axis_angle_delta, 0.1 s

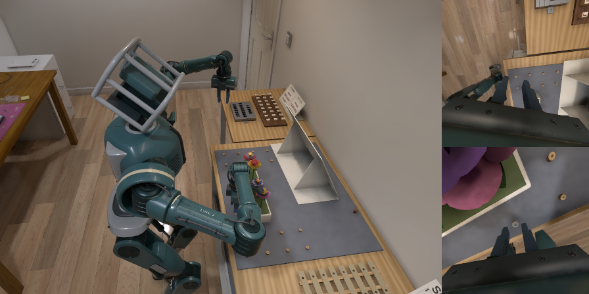R 358 -82 54, 0 0 -100, -26 -97 0, 27. L 372 396 277, 0 0 -100, 94 -34 0, 30. Base. Camera 171 -807 1000, 12 76 -64, 99 -15 2

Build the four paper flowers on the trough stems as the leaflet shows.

right position: 0.0 0.0 -0.6
base: 0.0 0.0 0.0
